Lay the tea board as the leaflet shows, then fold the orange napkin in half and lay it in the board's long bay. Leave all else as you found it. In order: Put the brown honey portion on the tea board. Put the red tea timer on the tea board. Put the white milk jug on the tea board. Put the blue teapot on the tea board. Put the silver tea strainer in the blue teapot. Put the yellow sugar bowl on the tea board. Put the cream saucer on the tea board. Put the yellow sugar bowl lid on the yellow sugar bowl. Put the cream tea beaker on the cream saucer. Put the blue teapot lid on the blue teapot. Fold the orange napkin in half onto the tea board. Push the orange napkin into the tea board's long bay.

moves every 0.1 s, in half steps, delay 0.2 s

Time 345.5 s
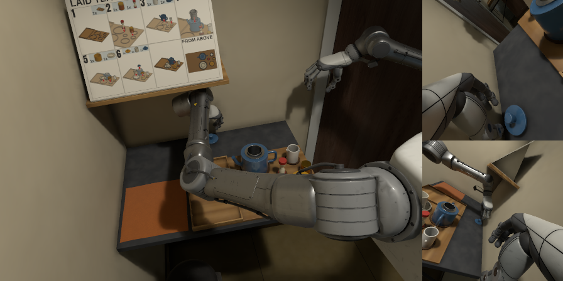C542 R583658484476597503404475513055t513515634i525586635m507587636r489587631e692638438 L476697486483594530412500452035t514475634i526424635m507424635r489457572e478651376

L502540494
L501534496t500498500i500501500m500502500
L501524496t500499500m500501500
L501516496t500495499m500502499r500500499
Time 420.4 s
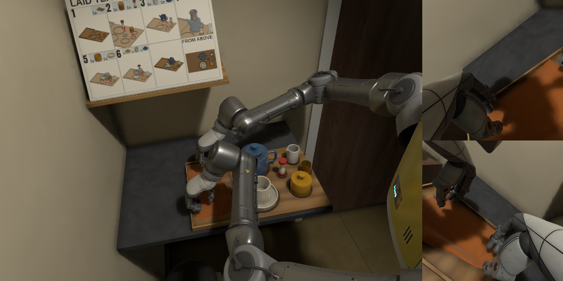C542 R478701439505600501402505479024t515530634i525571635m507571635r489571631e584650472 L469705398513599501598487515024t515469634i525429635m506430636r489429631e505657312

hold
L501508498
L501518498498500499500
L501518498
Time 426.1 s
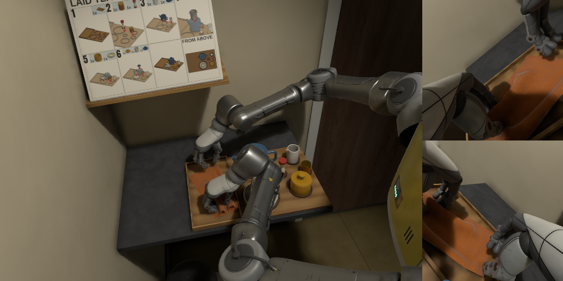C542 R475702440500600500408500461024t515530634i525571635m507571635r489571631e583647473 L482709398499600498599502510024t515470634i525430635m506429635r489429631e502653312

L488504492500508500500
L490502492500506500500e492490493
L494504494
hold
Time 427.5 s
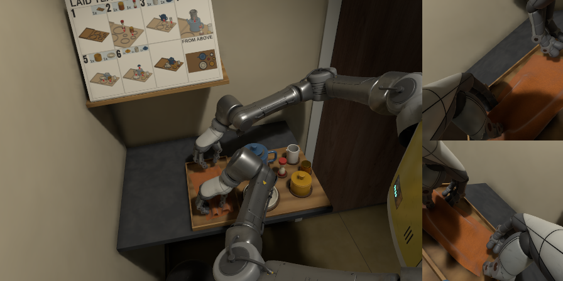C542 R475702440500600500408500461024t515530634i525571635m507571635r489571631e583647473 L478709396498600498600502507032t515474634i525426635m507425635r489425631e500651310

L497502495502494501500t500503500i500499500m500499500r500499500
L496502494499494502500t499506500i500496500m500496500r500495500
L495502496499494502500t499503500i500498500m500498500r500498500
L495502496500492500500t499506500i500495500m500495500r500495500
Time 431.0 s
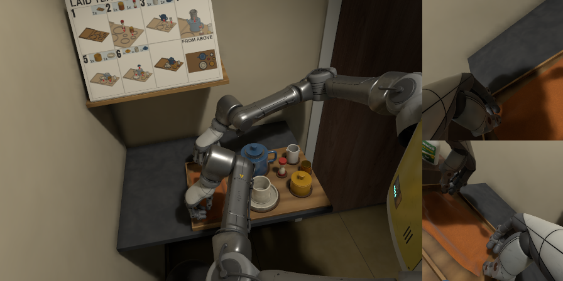C542 R475702440500600500408500461024t515530634i525571635m507571635r489571631e583647473 L472705390521598503595478523000t518455632i524442634m507441634r489437631e497650304

hold
L501500498
L500510500
L500518500
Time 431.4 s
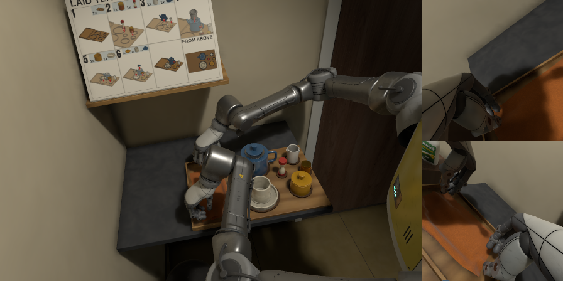C542 R475702440500600500408500461024t515530634i525571635m507571635r489571631e583647473 L471705390521598503595479523006t517461634i525439635m507438635r489437631e497650305

L498520499
L498516499
L504508499500498500500
L511502497
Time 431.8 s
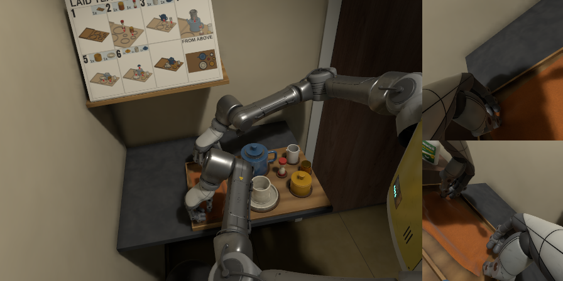C542 R475702440500600500408500461024t515530634i525571635m507571635r489571631e583647473 L471709390521598503595479523006t517461634i525439635m507438635r489437631e498651305

L515500499500496500500
L517500499i500498501
L519500500500496500500
L519500500501496498500
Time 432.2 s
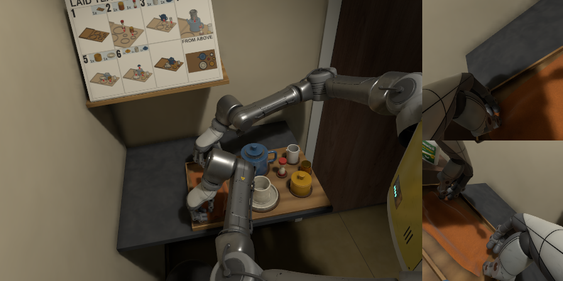C542 R475702440500600500408500461024t515530634i525571635m507571635r489571631e583647473 L473709391521598503595479525006t517461634i525439635m507438635r489437631e499652306

L521502500501496498500e500496506
L521502500500496500500e498490508
L521502500500496500500i501498501e498490508
L519502500500496500500i501497501e497490510
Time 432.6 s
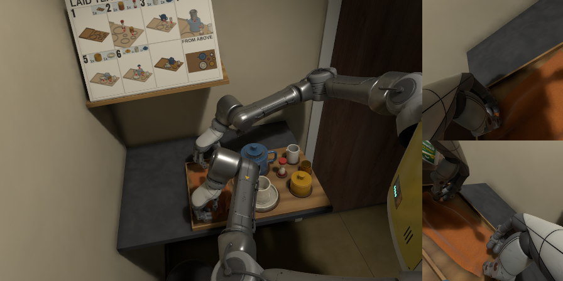C542 R475702440500600500408500461024t515530634i525571635m507571635r489571631e583647473 L477709391521598505594479528006t517461634i524439635m507438635r489437631e499652307

L517502499498496499500e497488510
L519502500499496497500e497488510
L517502499501496498500e498488508
L515502499i500497501e498490506
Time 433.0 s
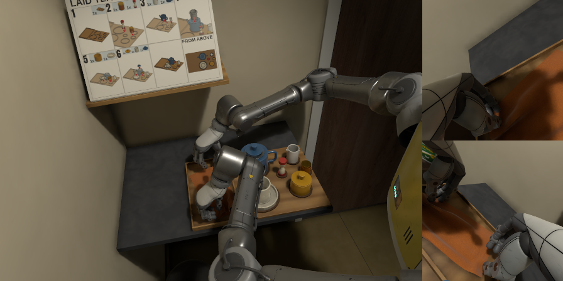C542 R475702440500600500408500461024t515530634i525571635m507571635r489571631e583647473 L480709392521598505593479531006t517461634i525439635m507438635r489437631e498649308

Le500494506
hold
hold
L507502498494500511500
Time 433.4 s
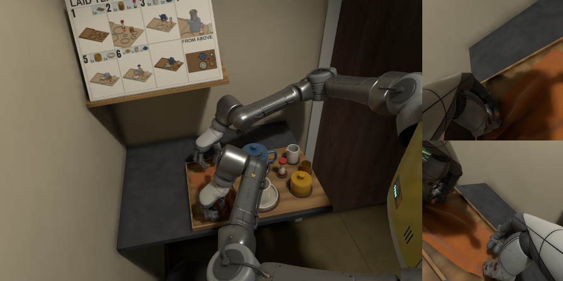C542 R475702440500600500408500461024t515530634i525571635m507571635r489571631e583647473 L481709392521598506592479532006t517461634i525439635m507438635r489437631e498648308

L511504499490500524500e504486527
L511504499491500529500e500474532
L507504498492500525500e503480528
R501498498 L501504496494502517500
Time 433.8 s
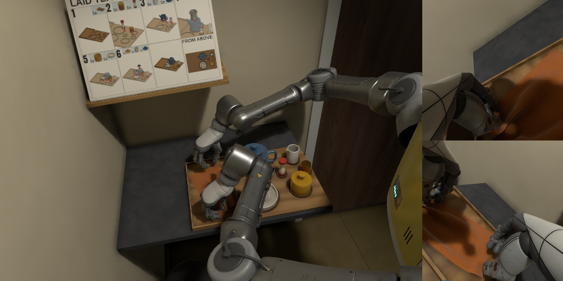C542 R475702440500600500408500461024t515530634i525571635m507571635r489571631e583647473 L482709392507600501594493532007t517461634i525438635m507438635r489437631e498645312

L495504496495506509500i501497501
L489504494496508505500
L485504493499508502500t500499500
L483504493500508500500
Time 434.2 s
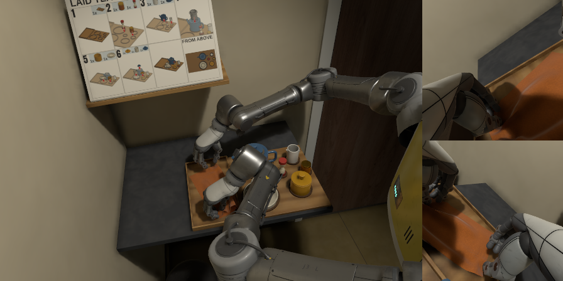C542 R475702440500600500408500461024t515530634i525571635m507571635r489571631e583647473 L481709392498600497596503529008t516462635i525437636m507438635r489437631e498643314

L483504493500510500500t500498500
L481504494500512500500
L481504494499510502500i499500500
L481504494499510502500
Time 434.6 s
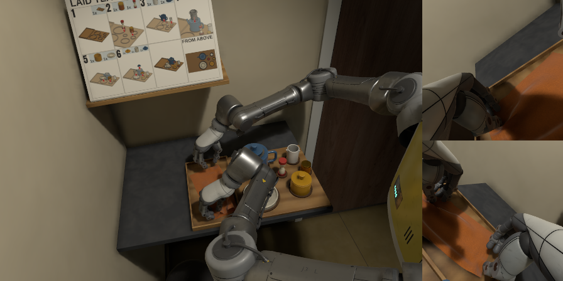C542 R475702440500600500408500461024t515530634i525571635m507571635r489571631e583647473 L477709392498600497598502522008t516462635i525437636m507438635r489437631e496642311

L483504494500510500500t500498499i500501499
L483504494500510500500
L485504495502510501500t501497499i500501500
L487504496501508503500
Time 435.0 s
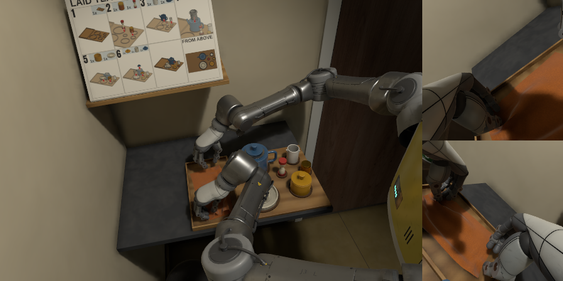C542 R475702440500600500408500461024t515530634i525571635m507571635r489571631e583647473 L473709391498600497599503514007t517461634i525438635m507438635r489437631e494640309

L489502496499506502500
L493502496500504500500t500499500
L497502497500502500500
L499502496
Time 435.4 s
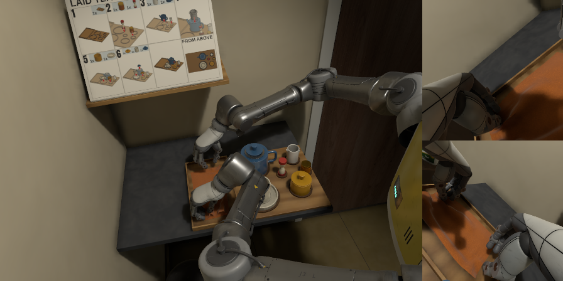C542 R475702440500600500408500461024t515530634i525571635m507571635r489571631e583647473 L471709391497600498600503510005t517459634i525439636m507438635r489437631e493640307

hold
L501502496501500498500i501499500
L497502495501500485500t500501500e497492497
L496500494502500473500t500502500i501498499m500499500r500499500
L499500497502500473500t499504500i500496500m500497500r500498500
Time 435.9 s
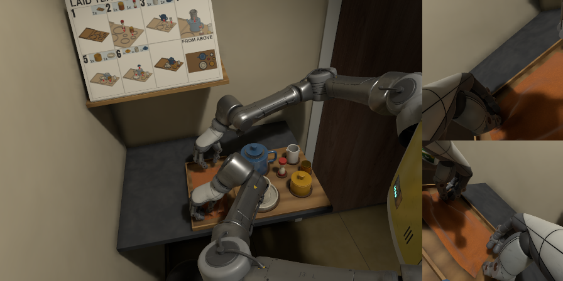C542 R475702440500600500408500461024t515530634i525571635m507571635r489571631e583647473 L471709391499600498600501509005t517459634i525439635m507438635r489437631e493639307

L503498497502502482500t500502500
L507498498502502494500t499504500i500493500m500494500r500496500
L509500497501502503500t500502500i500495500m500496500r500498500
L509500497498502506500t499505500i500492500m500495500r500495500
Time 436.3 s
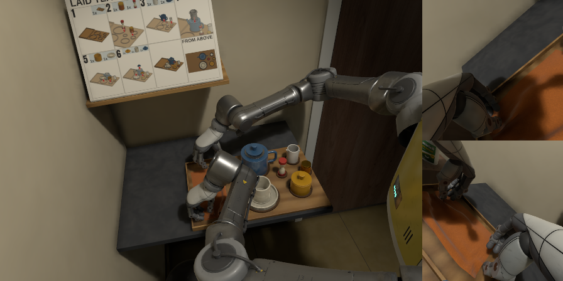C542 R475702440500600500408500461024t515530634i525571635m507571635r489571631e583647473 L471709391515599499599485508010t516462634i525436635m507436635r489436631e492638305

L508500496498500506500t499503500i500494501r500497500
L507500498501500504500t499506500i499491501m500494500r500495500
L509500497501502504500t499503500i500494501m500496500r500497500
L509500497t499505500i500491501m500495500r500495500
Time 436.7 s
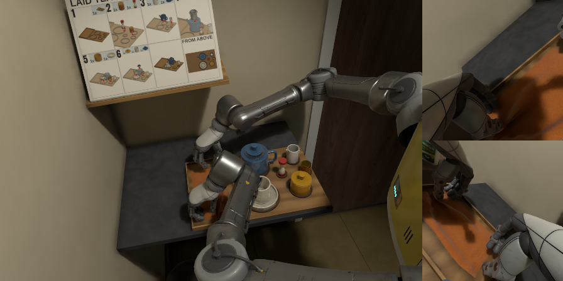C542 R475702440500600500408500461024t515530634i525571635m507571635r489571631e583647473 L472709391511599499599489508020t516467634i525430635m507431635r489431631e492639305

L508500496499502502500i500494501m500499500r500497500
L508502496t499505500i500492500m500496500r500495500
L508502496499500502500t500503500m500499500r500498500
L507502498t499505500i500492500m500495500r500495500
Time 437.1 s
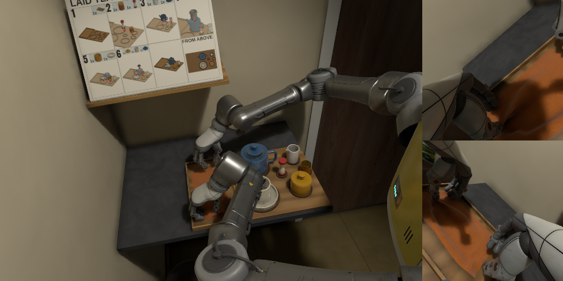C542 R475702440500600500408500461024t515530634i525571635m507571635r489571631e583647473 L474709391509600499599491506031t515472634i524424635m507426635r488426631e492639305

L507500498499500502500t500503500i500494501m500498500r500498500
L508500496499500502500t499505500i500492501m500494500r500495500
L508502496t500503500i500495501m500497500r500498500
L507502498t499505500i500493500m500495500r500495500
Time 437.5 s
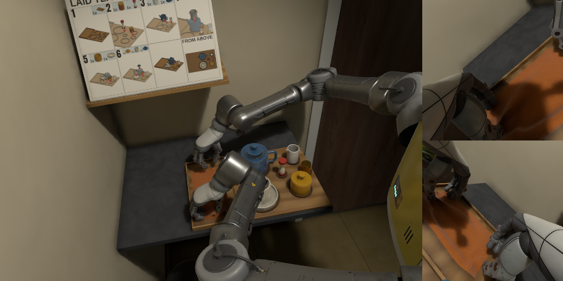C542 R475702440500600500408500461024t515530634i525571635m507571635r489571631e583647473 L475709391507600499600493506040t514476634i524418635m507422635r488421631e493639305

L507502498499500502500t500503500i501495500m500498500r500498500
L507502498t499505500i501493500m500496500r500495500
L508502496t500502500i501496500m500498500r500498500
L509502497t499505500i500493500m500495500r500495500
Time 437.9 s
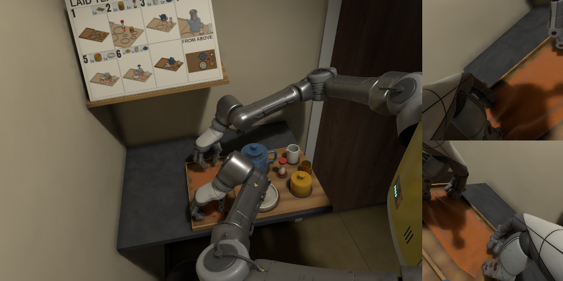C542 R475702440500600500408500461024t515530634i525571635m507571635r489571631e583647473 L476709391506600498600495506050t513481634i525413635m507417635r488417631e493639306

L509500499500500500500t500502500i500496500m500498500r500498500
L509500499t499505500i500494500m500495500r500495500
L507502498t500502500i500498501r500498500
L508500496500500500500t499505500i500495501m499493501r500495500
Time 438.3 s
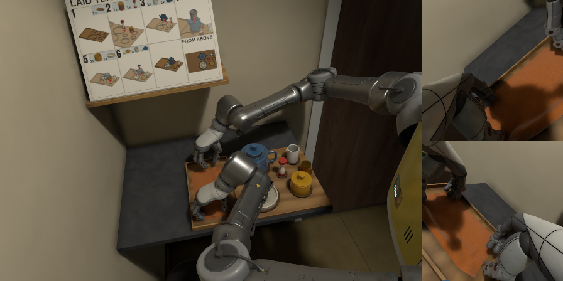C542 R475702440500600500408500461024t515530634i525571635m507571635r489571631e583647473 L477709391505600498600495506058t513485634i525408635m507413635r488413631e493640306

L508500496t500502500i500498501m499496501r500498500e500496506
L507502498t499505500i500496500m500496500r500495500
L507502498500500500500m500497500
L509502497t499508500i501494499m500493500r500494500
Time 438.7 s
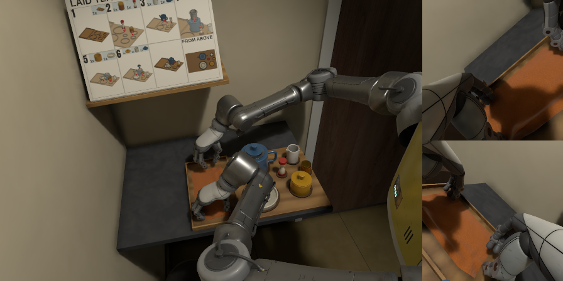C542 R475702440500600500408500461024t515530634i525571635m507571635r489571631e583647473 L479709391504600498600496506067t512489634i525404636m506407636r488409632e493639306

L509502499t499509500i501494499m500492500r500494500
Lt499509499m500492500
L503500497t500503499i500499499
Li499503500m500495500
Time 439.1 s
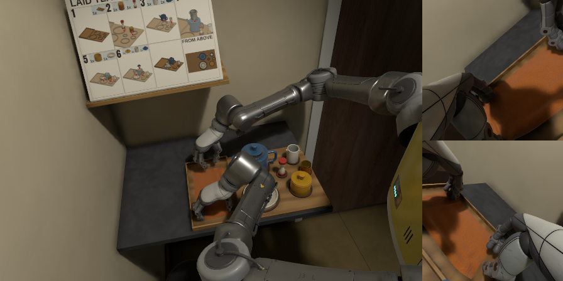C542 R475702440500600500408500461024t515530634i525571635m507571635r489571631e583647473 L480709392504600498600496506081t511497634i525398635m506402635r488402632e493640307

Lt500494501i499505501m500502501r500503500
Lt501487501i499508501m500507500r500506500
Lt500488501i500507501
Lt500494500i500504500r500504500
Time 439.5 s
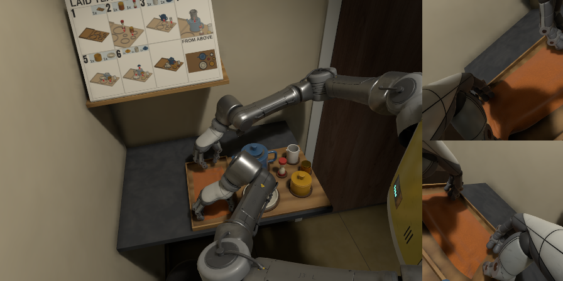C542 R475702440500600500408500461024t515530634i525571635m507571635r489571631e583647473 L480709392504600498600496506080t511496634i525400635m506399635r488402632e493640306

Li500504500m500504500r500505500
Lm500504501r500505500
Lt499501500r500505500
L503488497500500500500i500503500m500502500
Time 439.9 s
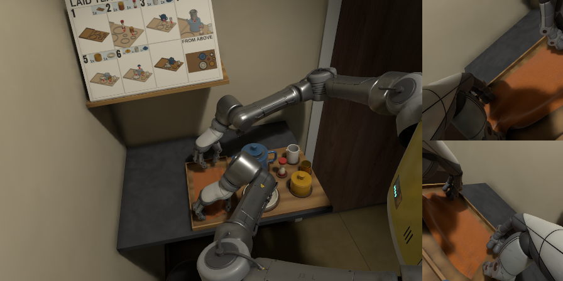C542 R475702440500600500408500461024t515530634i525571635m507571635r489571631e583647473 L480709392504600498600496506066t512487634i525405635m506406635r488409632e493640306

L504476495m500502500r500502500
L507460492500500506500r500502500
L512454489499500510500t499505499i500497500m500496500r500492500
L511458491499500510500t499508499i500493500m500492500r500488500e493478502
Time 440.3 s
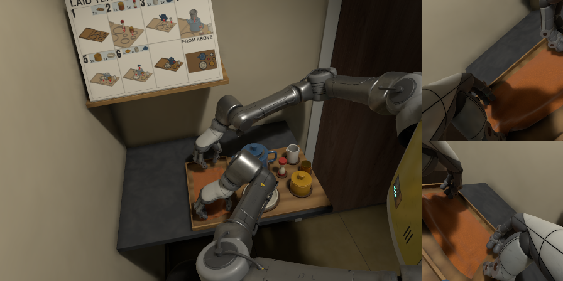C542 R475702440500600500408500461024t515530634i525571635m507571635r489571631e583647473 L480706391503600498600497506063t512488634i524408635m506409635r488413632e492638306

L507470492499500508500t499508500m500492500r500489500e494482504
L504484493t499505500
hold
hold
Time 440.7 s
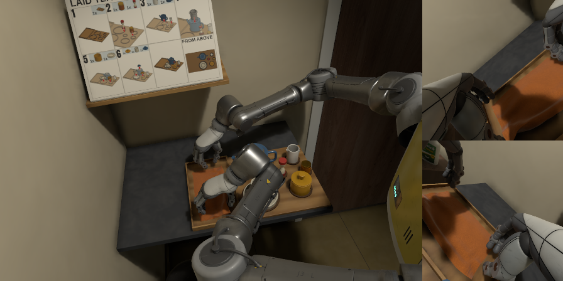C542 R475702440500600500408500461024t515530634i525571635m507571635r489571631e583647473 L482698390496600498600504506078t511496634i524402636m506402635r488401632e491635306

hold
R507486492498500506500t500498500i500502500m500502500r500503500 L504490495499500502500
R511472485494500513500 L505482491500500506500
R518452476491500520500t499495500i500505500m500505500r500506500 L510468482499500510500
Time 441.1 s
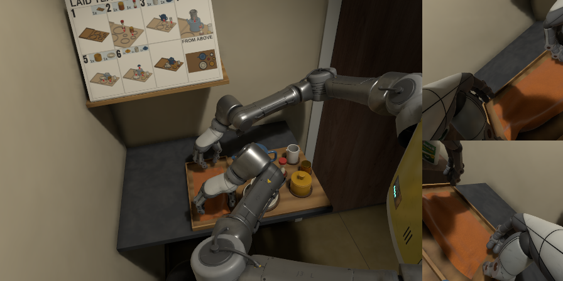C542 R475701440498600499408498461025t515530634i525571635m507571635r489572631e584647473 L482697389496600498600504506080t511497634i524401635m506401635r488401632e491634306

R523436469489500526500t499492500i500508500m500508500r500508500 L514456475500500513500e492478493
R524426464489500528500t498490500i500510500m500510500r500510500 L516448470499500515500e485452493
R524426464489500526500 L517448468499500515500e483426501
R518440470491500520500i500504500m500504500 L513458473498498512500e488434505
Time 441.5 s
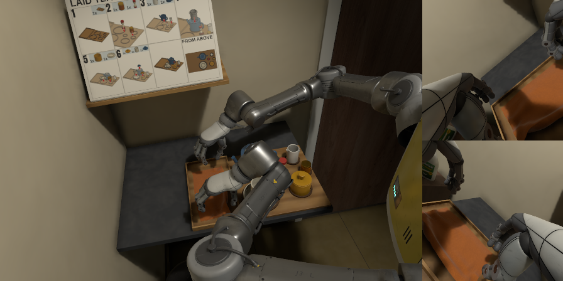C542 R479689434481598492410479462041t514522634i525579635m507580635r489581631e594647476 L484689385486599498599514506080t511497634i524401635m506401635r488401632e489628304

R513460481494500513500 L509470480498498508500e494458504
R508480490496500507500 L504484489e498476506
R502492494
R501498496
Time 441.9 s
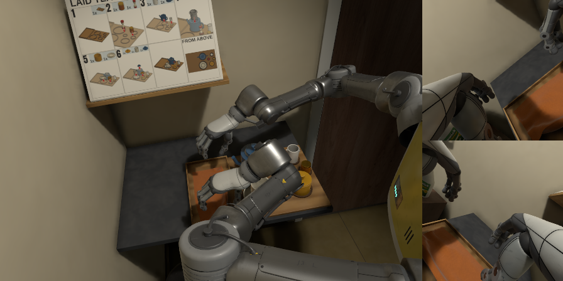C542 R481679430470595488413468463049t513518634i525583635m507584635r489584631e600648476 L486682381480598497598520506080t511497634i524401635m506401635r488401632e487618304

hold
hold
hold
hold
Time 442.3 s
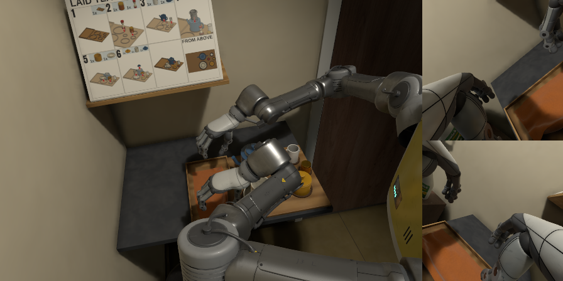C542 R481679429470595487413467463049t513518634i525583635m507584635r489584631e600648476 L485682381480598497598520506080t511497634i524401635m506401635r488401632e487618304

hold
hold
hold
hold
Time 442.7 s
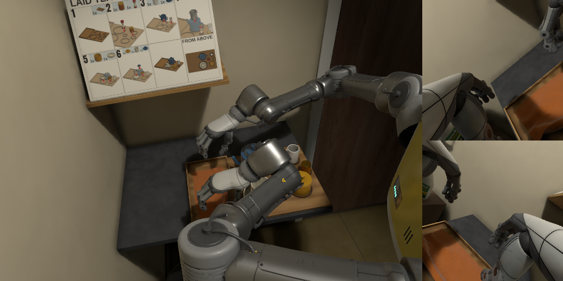C542 R481679429470595487413467463049t513518634i525583635m507584635r489584631e600648476 L485682381480598497598520506080t511497634i524401635m506401635r488401632e487618304

hold
hold
hold
hold
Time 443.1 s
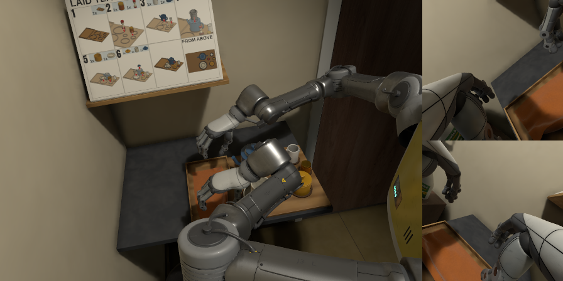C542 R481679429470595487413467463049t513518634i525583635m507584635r489584631e600648476 L485682381480598497598520506080t511497634i524401635m506401635r488401632e487618304

done
